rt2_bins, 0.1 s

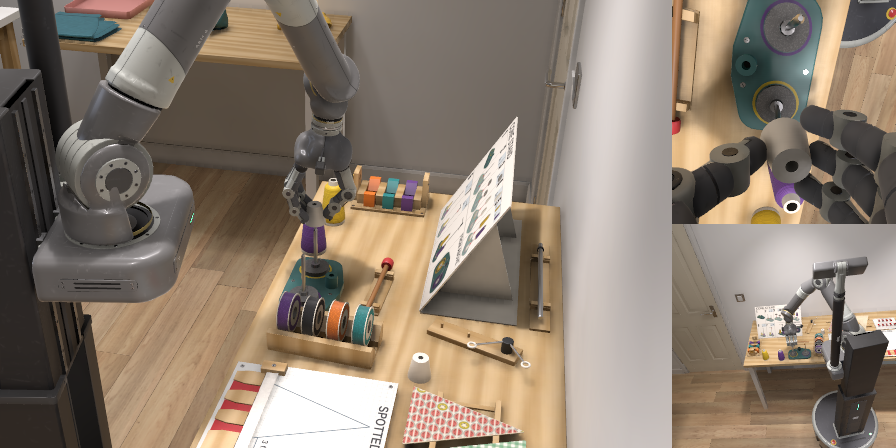R 371 351 168, -10 1 -99, -99 10 10, 30, tips 0 -25 175, 30 21 176, 0 29 178, -30 20 176. Base. Camera 416 -1146 1010, 0 86 -51, 100 1 1

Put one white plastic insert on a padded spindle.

0 129 128 120 128 133 128 229 128 128 128 128 128 128 128 128 128 128 128 128 128 128 128
